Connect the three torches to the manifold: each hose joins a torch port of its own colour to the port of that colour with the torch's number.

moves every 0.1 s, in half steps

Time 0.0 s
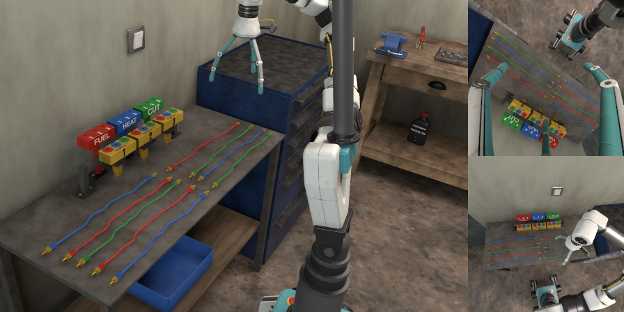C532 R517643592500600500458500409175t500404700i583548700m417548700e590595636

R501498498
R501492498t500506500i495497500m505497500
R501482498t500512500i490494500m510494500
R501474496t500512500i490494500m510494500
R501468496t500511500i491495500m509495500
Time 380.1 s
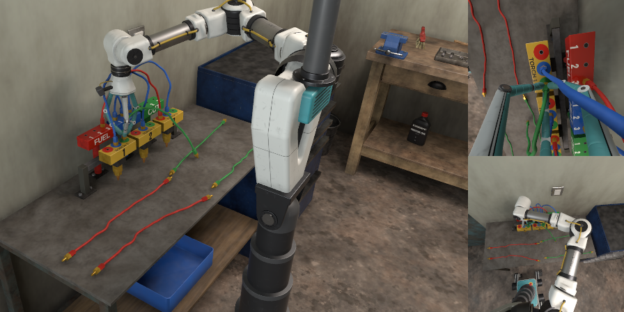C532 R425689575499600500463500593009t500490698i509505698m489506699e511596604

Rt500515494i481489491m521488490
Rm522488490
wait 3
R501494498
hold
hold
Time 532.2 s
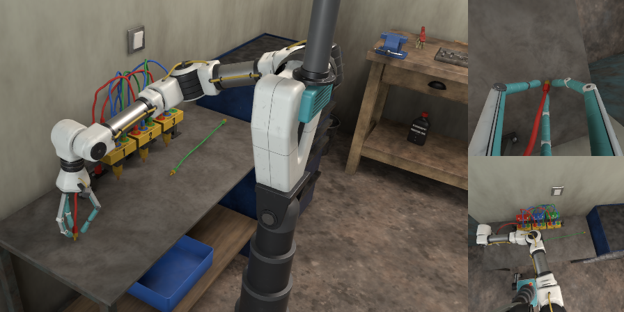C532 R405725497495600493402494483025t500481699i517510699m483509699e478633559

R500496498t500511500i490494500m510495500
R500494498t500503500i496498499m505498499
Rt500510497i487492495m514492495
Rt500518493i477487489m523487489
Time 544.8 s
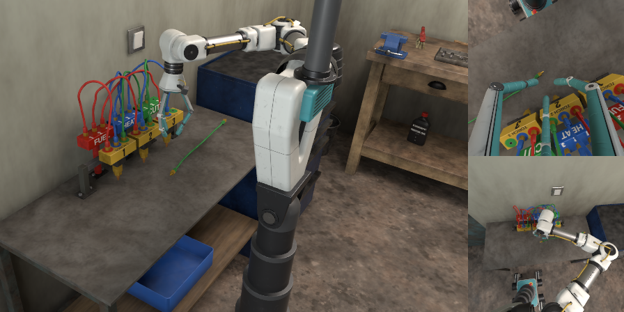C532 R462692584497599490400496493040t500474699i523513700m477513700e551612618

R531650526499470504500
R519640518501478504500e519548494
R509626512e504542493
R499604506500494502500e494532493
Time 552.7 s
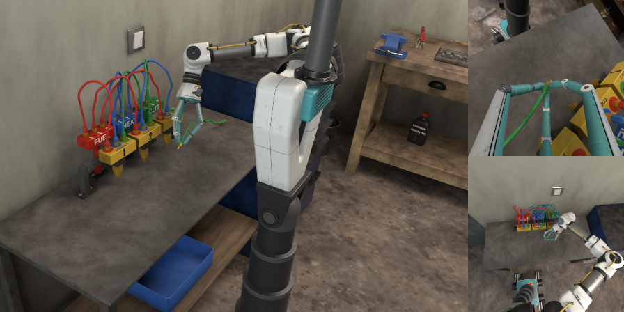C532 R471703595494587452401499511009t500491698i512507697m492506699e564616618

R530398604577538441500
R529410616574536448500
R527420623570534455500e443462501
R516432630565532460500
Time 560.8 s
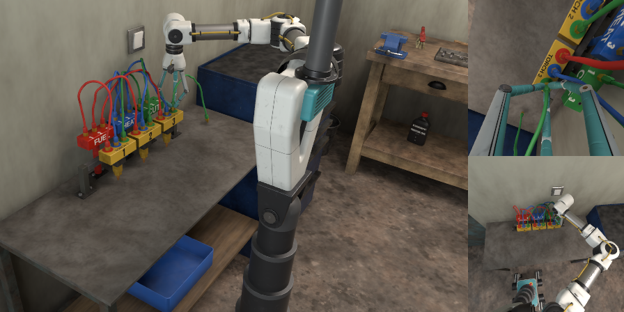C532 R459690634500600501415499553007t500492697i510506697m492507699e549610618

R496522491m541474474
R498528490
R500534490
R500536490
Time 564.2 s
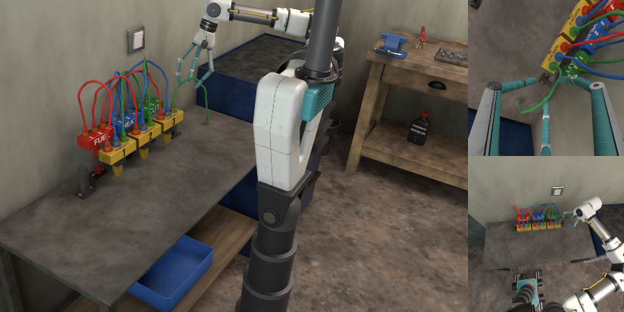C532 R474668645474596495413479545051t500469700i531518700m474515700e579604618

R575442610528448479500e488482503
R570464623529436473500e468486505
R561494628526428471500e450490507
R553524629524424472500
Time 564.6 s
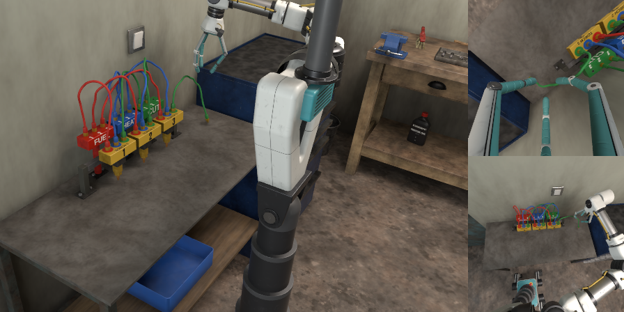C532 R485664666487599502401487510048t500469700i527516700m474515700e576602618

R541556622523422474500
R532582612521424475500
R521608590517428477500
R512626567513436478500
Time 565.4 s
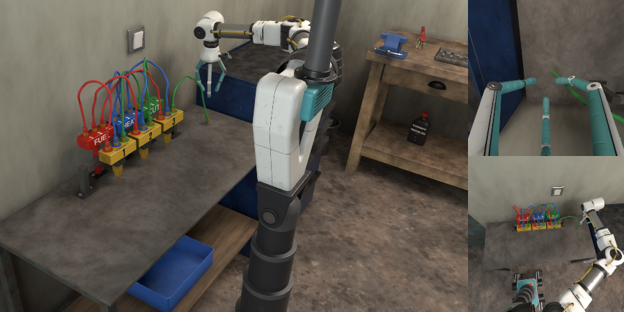C532 R491700687503599511414508450048t500469700i527516700m474515700e559612619

R490600482502494500500
R492578481
R497548486
hold
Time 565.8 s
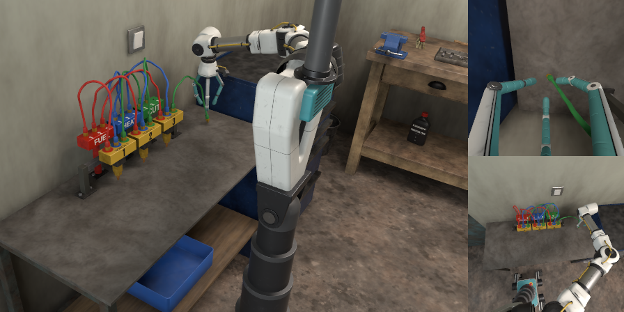C532 R489712685502599512414508449048t500469700i527516700m474515700e557617618

hold
hold
hold
R504516491508510506500
R507536486513520513500
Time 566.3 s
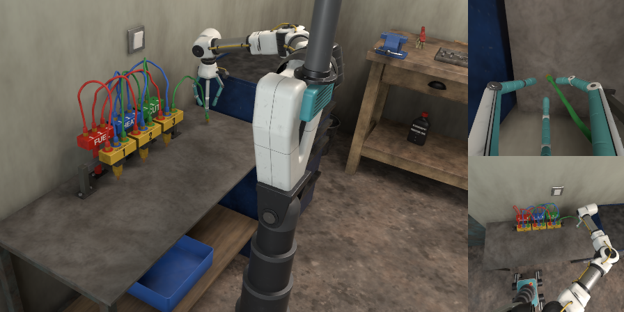C532 R489713685502599513414508450048t500469700i527516700m474515700e557617618

R509552484516524517500
R509556484514520517500
R501546487509514512500
R500536492
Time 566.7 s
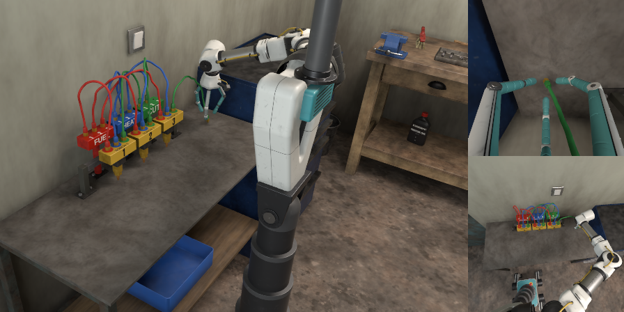C532 R490722683496598520408504460048t500469700i527516700m474515700e564620617

hold
R499508496
hold
hold
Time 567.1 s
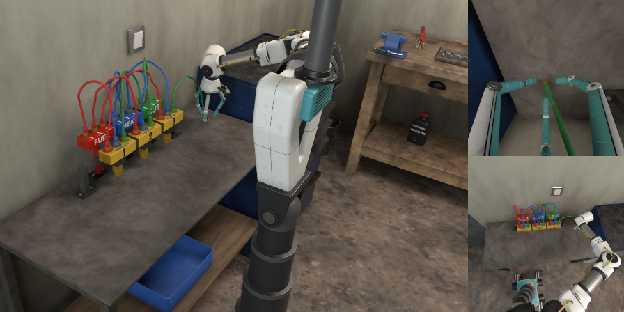C532 R489725683495598521408503462048t500469700i527516700m474515700e564621617

hold
Rt500504500i496498500m503498500
R501498498t500509500i492495500m508495500
Rt500513500i488493500m511494500
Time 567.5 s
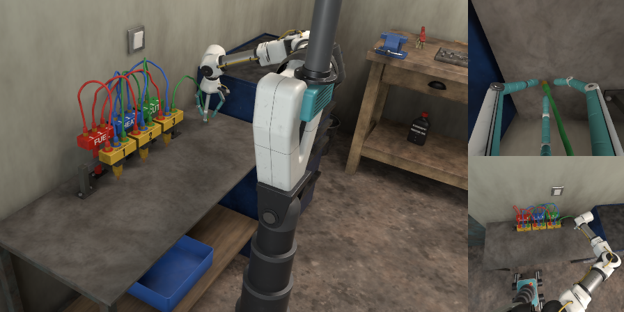C532 R489725683495598521408503462035t500476700i521512700m479512700e564621617

R501496498t500513500i488493500m511494500
R501494496i493496499
R501492496t500507498i491495497m509494497
Rt500503500i497498500m502498500
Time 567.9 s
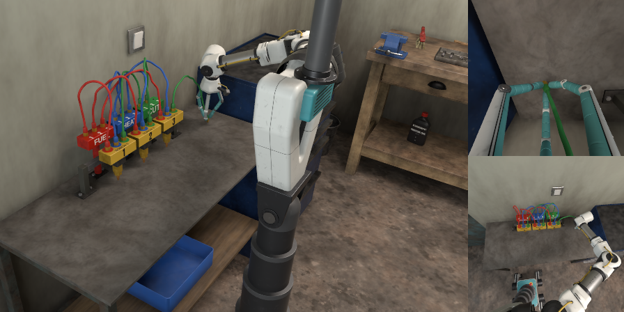C532 R489725683495598521408503462011t500488699i511506699m489506699e564621617

Rt500504499i496498499m504498499
Rt500512496i486492494m515492494
Rt500520491i475486487m526486487
Rt500522490i472484485m529484485
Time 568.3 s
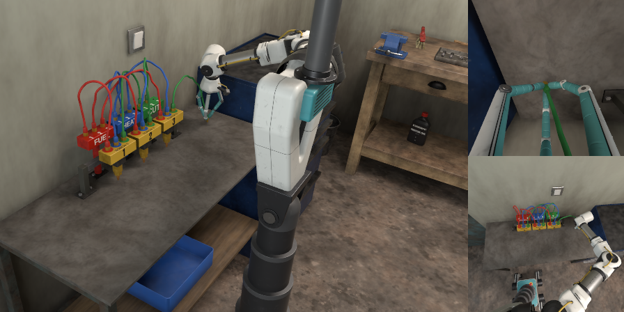C532 R489724683495598521408503462008t500491698i509506699m490506699e564621617

Rt500521491i473484486
R501494496t500519492i473483486
R499482496500496500500
R497464495500492498500
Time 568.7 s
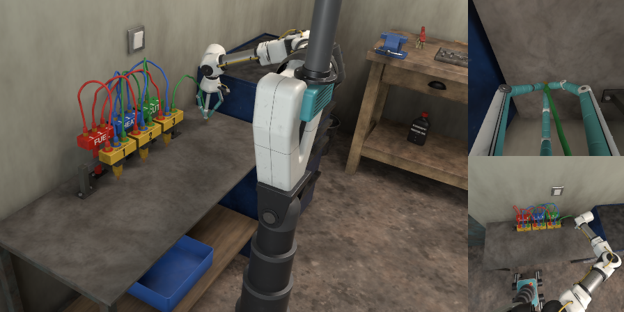C532 R489723683495598521408503461008t500491698i509506699m491506699e565621617

R492436492498486499500
R487414487495480497500
R482390475493468496500e504456507
R481376461490456494500e508454506
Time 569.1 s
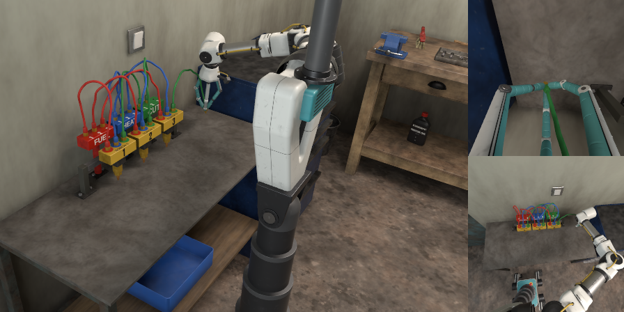C532 R487711681494598518414504450008t500491698i509506699m491506699e566617618

R476366442486442495500
R476368423484430493500
R475372409483420496500
R472378400483414498500
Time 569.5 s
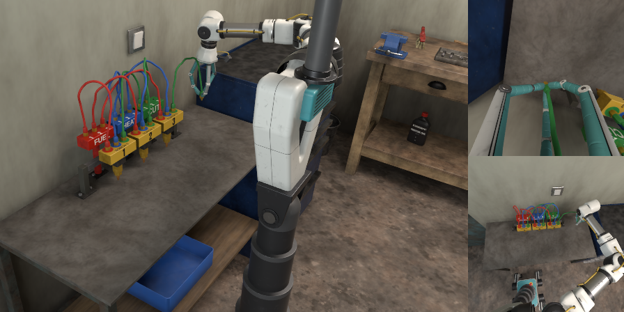C532 R483691669492599507438501421008t500491698i509506699m491506699e569609619

R468382397482412502500
R460388398482412504500t500518493i472484485
R436394412483414506500
R412406430485420508500e417474505
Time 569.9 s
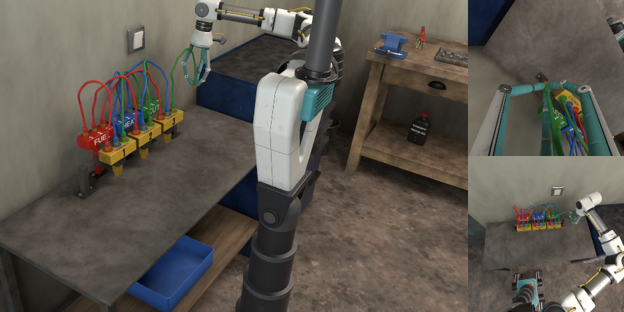C532 R475674653489599493481492402008t500491698i509506698m491506699e568605619

R385432465487438507500
R365458495491456506500
R354486509495472505500
R355506505497482503500
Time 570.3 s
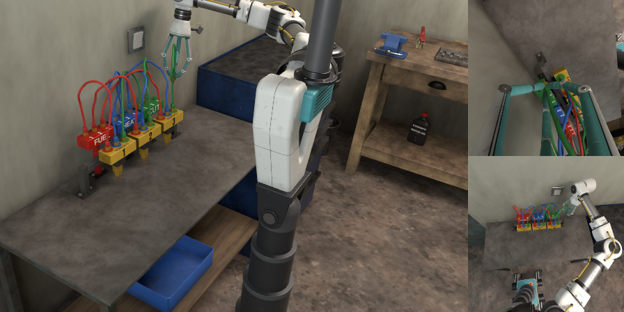C532 R454667652489598485506486401008t500491698i509506698m491506699e547603618

R382528480500490502500
R416546456
R452556452
R474556461i472485486m529484485e490522494
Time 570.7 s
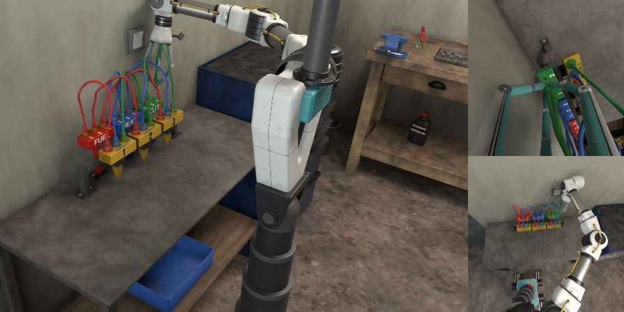C532 R441674646489598485510486401008t500491698i509506698m491506699e531605614

R488540476e497512497
R495522487500500502500e496506499
Re498504499
hold
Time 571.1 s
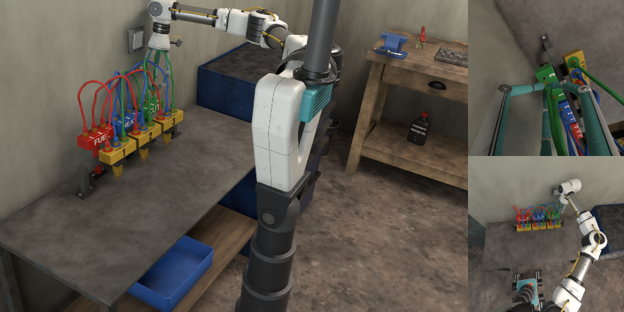C532 R439679645488598485510486401008t500491698i509506699m491506699e531607614

hold
hold
R501502496506500499500
R501508496512500497500
R501512496
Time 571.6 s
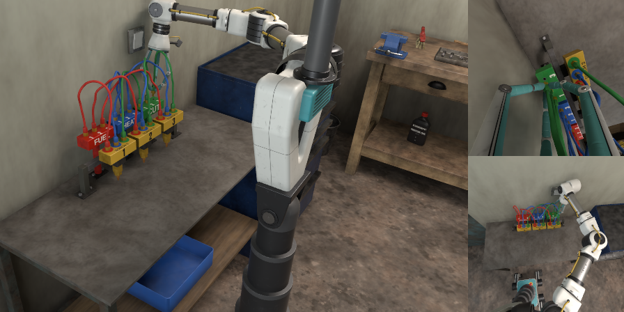C532 R439679645489598486510487401008t500491698i509506699m491506699e532607614

R501514496
R501514496t500517494i471485485m530484485
R503516495
R503518495
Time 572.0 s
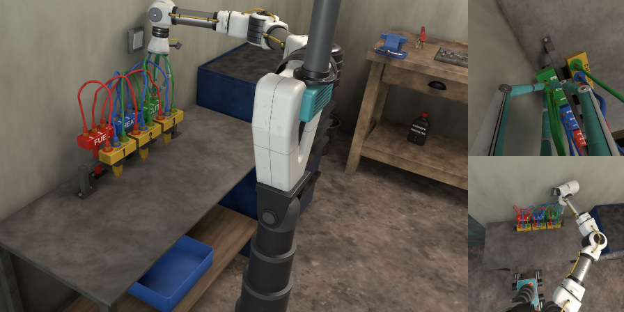C532 R439682645490599490510491401008t500491698i509506698m491506699e532608614

R501520496
R501514498
hold
hold
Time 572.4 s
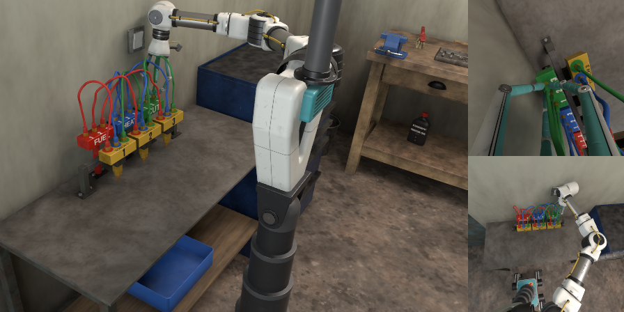C532 R440684645489599490510491401008t500491698i509506698m491506699e532609614

hold
R501504496
hold
R501504496501500498500t500517494i473486486m529485485
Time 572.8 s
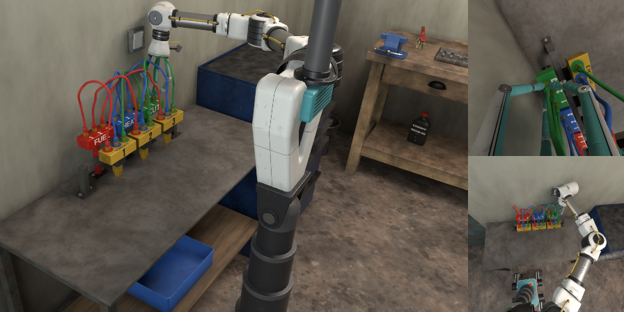C532 R440684645489599490510491401008t500491698i509506698m491506699e532609614

R499504496507500494500t500515495i474487488m527486487
R497504497514500491500t500514495i475487488m526487487
R495502495518500490500i476488489m525487488
R497502495520502489500t500513496
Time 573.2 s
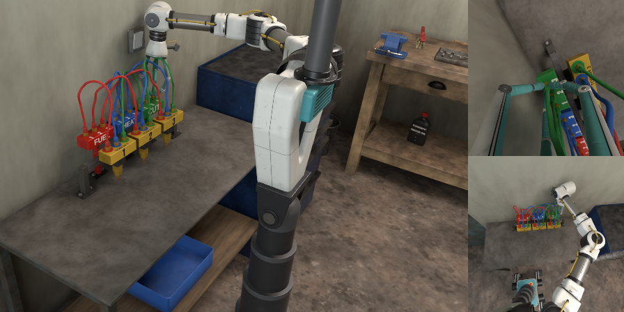C532 R439684645494600496509497400008t500491698i509506698m491506699e530609613

R499502496517502492500i477488489m524488489
hold
Ri477489489
hold
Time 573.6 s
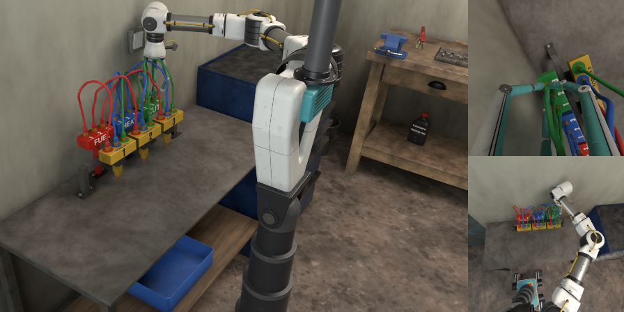C532 R439684645496600502509502400008t500490699i509506698m491506699e529608613

Ri477489490
hold
R502504500t500516494i473486487m528485486
R500510500t500526488i462480478m539479477
R500516500t500527488i460479477m540478476
R500522500t500528488i459478476m541477476
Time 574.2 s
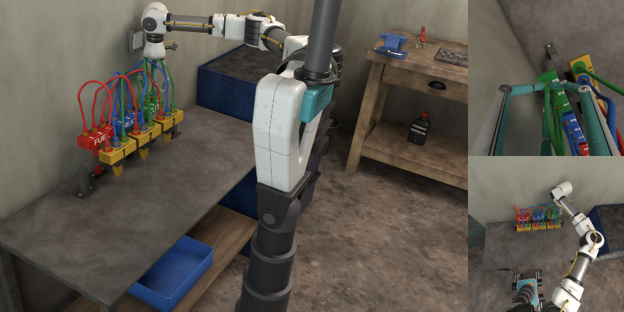C532 R439685645496600502509502400007t500491698i509506698m491506698e529609613

R500530502t500528487i458478475m542477474
R502534501
R502538501t500531485i461477477m540476476
R500532502
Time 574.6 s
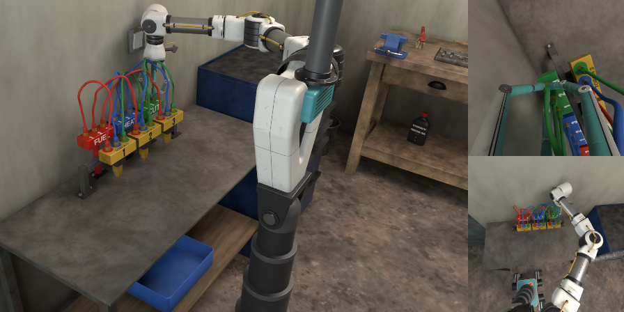C532 R439686645496600502508502400006t500492697i508506697m492506698e528610613

R500528502
R500520502
R502512501
R502506500
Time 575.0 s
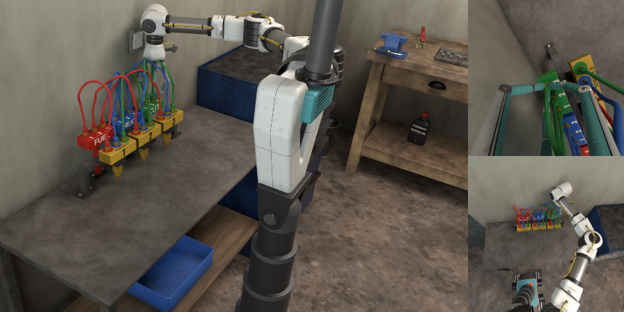C532 R439686645496600502509502400006t500492697i508506697m492506698e528610612

R502500500
hold
hold
hold
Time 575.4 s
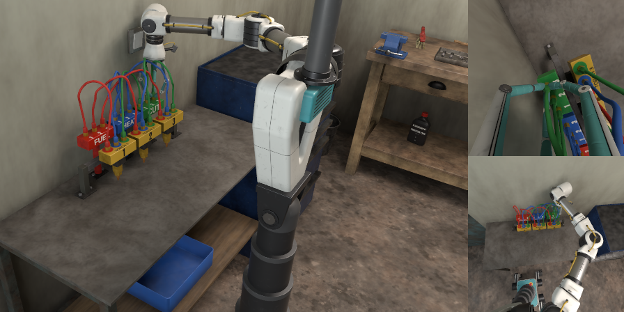C532 R439686645496600502509502400006t500492697i508506698m492506698e528610613

R501496498
R501494496
R501492496
hold
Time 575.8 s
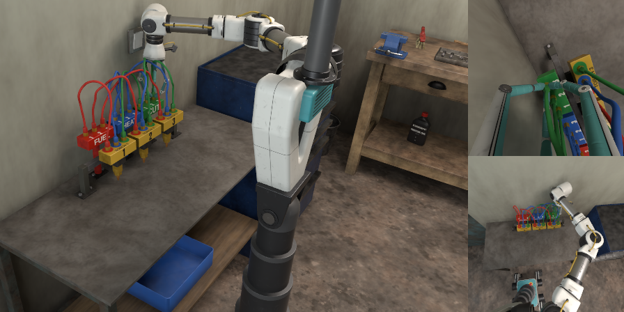C532 R439686645497600502509502400007t500492698i509506698m491506698e529609613

hold
R499494496t500523490i469482484m531482484
Rt500508497i489493496m511493496
Rt500499500i501500500m499500500
R501492496t500499500i501500500m499500500
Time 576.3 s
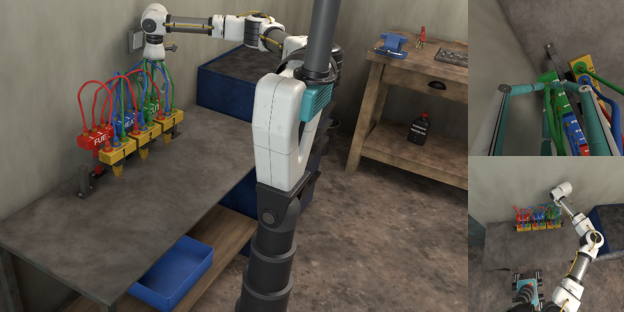C532 R439686645497600502508502400011t500490698i511507699m490507699e529609613

R501480496t500499500i501501500m499501500
R505464495t500498499i500501499m499501499
R512442499t500494500i504502499m495503500
R519424504t500487501i510505500m489505500e510468506
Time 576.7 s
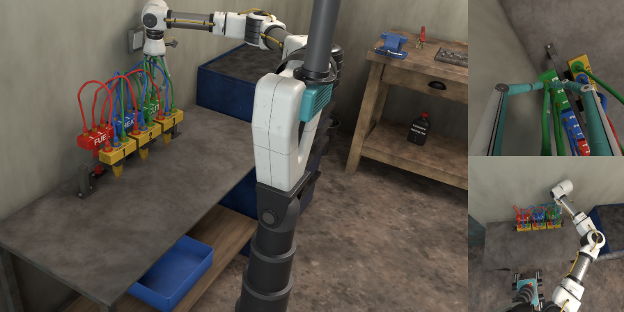C532 R439680645496600502509503400020t500485698i514509698m486509698e530608613

R529402512t500488502m490505501e518454508
R533382517i506503501
R531368517t500497501m497501501
R522356515
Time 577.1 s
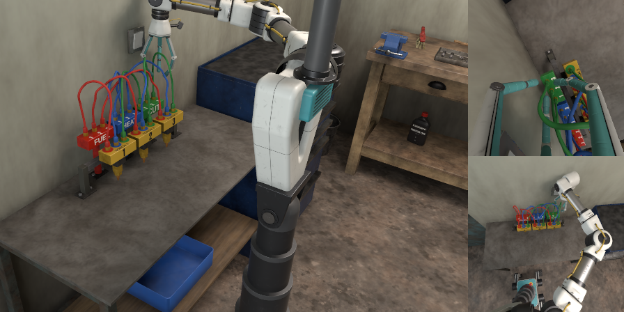C532 R444662648496600502508503400039t500474700i522513699m477513700e533600615

R515352511t500499500i501500500
R514354497500504498500
R529374465500514498500e512450499
R547400427498524499500e549466509
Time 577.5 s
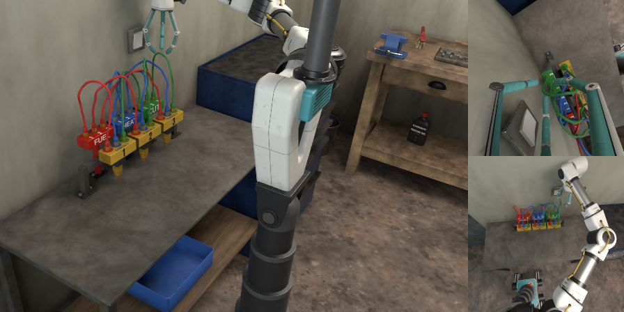C532 R447641647497600502505502400040t500474700i523513699m477513700e533591614

R565436399498530500500e578484519
R575466380498534500500e589498520
R579490373498536499500e592508517
R578500369498538499500e583508513
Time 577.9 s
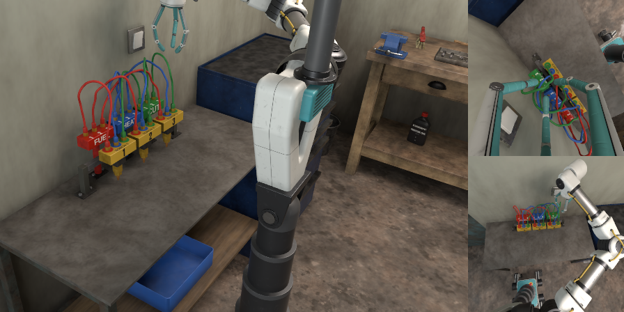C532 R458635630496600503486502401040t500474700i523513699m477513700e546589617

R574504376496536499500e574506509
R566506388496532499500
R547504421496522499500
hold
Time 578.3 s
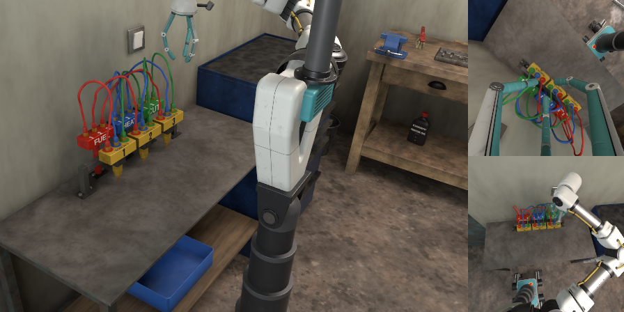C532 R468636614497600502471501404040t500474700i523513699m477513700e557590618

R510500479
hold
hold
hold
R511512479500516498500t500497500i502502500m498501500
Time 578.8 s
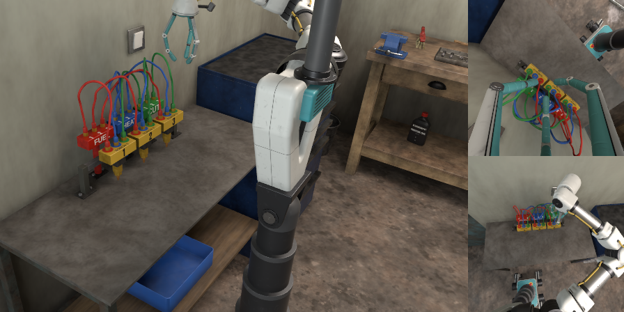C532 R468636613497600501470500405040t500474700i523513699m477513700e558590618

R523528460500534498500t500492500i507504500m493504500
R532540443500548498500t500487500i512507500m489507500
R536544436498554500500t500484500i514508500m486508500
R538546434498556500500t500484500i515509500m485508500
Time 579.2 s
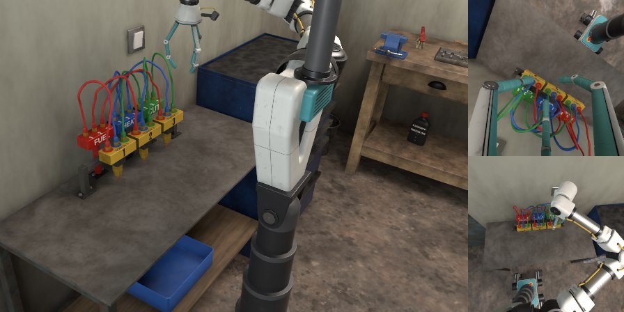C532 R472642606498600502450501413067t500459700i535520699m466520700e561592619

R538546434498558499500t500484500i515509500m485509500
R537548432498558499500t500484500i515509500m485509500
R538546434498558499500t500483500i515508500m485509500
R535542438498552499500t500483500i515508500m485508500
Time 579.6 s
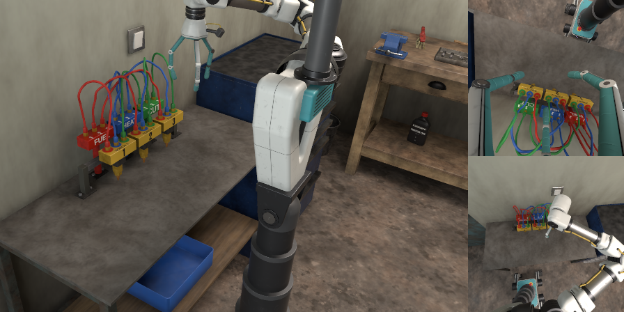C532 R478649596499600501426500433113t500437700i554531700m446531700e565594619

R530536446498546499500t500484500i515508500m485508500
R520524462498532499500t500484500i514509500m485508500
Rt500484500i514509500m486509500
Rt500484499i514508499m486508499
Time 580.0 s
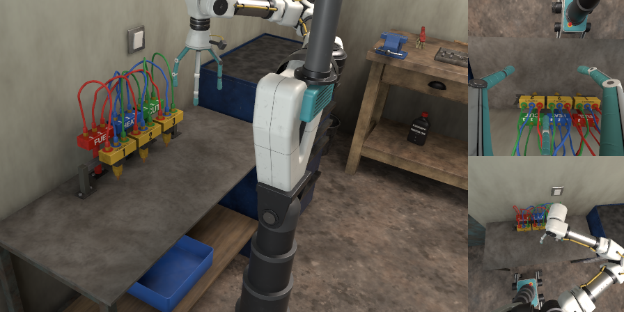C532 R482654590500600500414500449153t500417700i572541700m428541700e567596619

hold
Rt500495500i504502500
Rm499501500
hold
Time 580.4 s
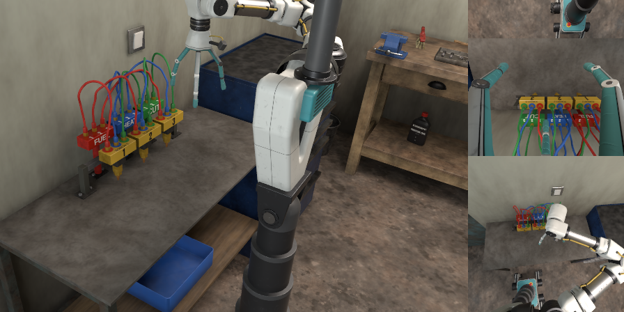C532 R482654589500600500413500450175t500403699i583548699m417548699e567596619

hold
hold
hold
hold
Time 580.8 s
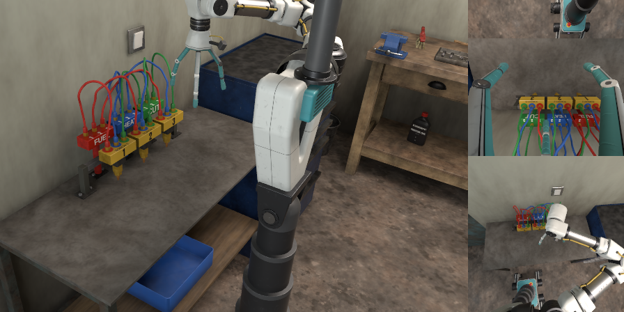C532 R482654589500600500413500450175t500404700i583548699m416548699e567596619

hold
hold
hold
hold
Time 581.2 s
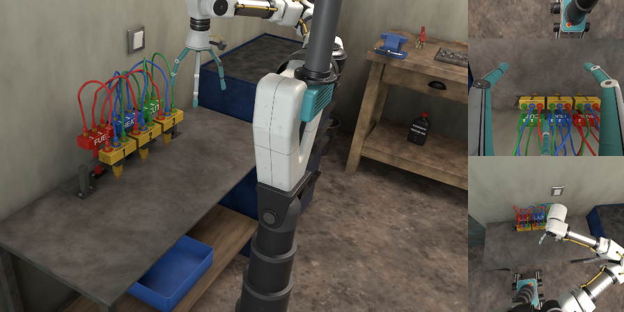C532 R482654589500600500413500450175t500404700i583548699m416548699e567596619

done
